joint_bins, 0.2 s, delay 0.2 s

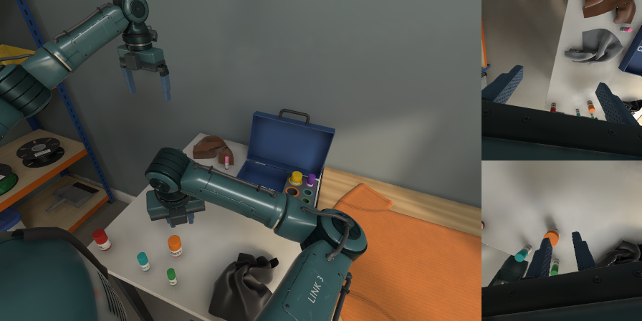R joints 77 20 -75 121 73 -99 60, 354 -3 127, 18 12 -98, 59 -80 1, 32. L joints 103 21 -71 44 82 -115 24, 595 229 309, 0 0 -100, 0 -100 0, 110. Torso joints 363. Base. Camera 78 -235 605, 73 24 -64, 35 -93 5

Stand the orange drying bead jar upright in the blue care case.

123 127 123 128 121 131 129 73 128 128 128 129 128 128 128 255 128 128 128 128
